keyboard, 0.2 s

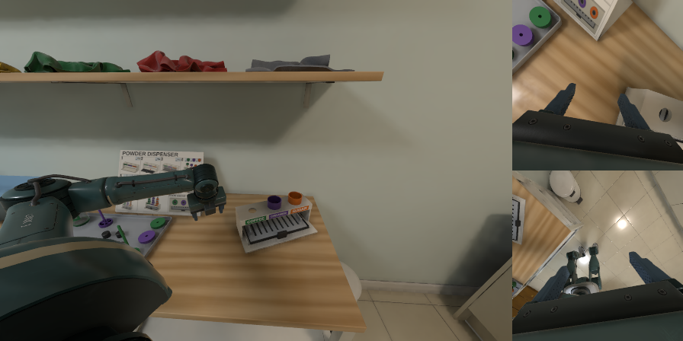R 422 55 75, 0 100 0, 83 0 -56, 110. L -170 410 476, -17 91 39, 91 -1 43, 78. Base. Head 34 27. Camera 552, 0 45 89, 100 0 0

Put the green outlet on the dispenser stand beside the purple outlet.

L> a43 f8 s20 q6
